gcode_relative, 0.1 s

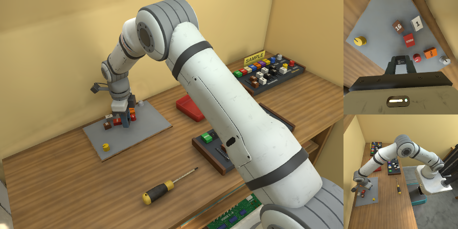R 706 47 895, 0 0 -100, 79 -61 0, 25. Base. Camera 3 267 1541, 65 -38 -66, -55 -83 -6

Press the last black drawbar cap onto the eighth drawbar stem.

G91 G1 X-13.1 Y-14.9 Z6.7 A0.0 B0.0 C1.7 S0.3
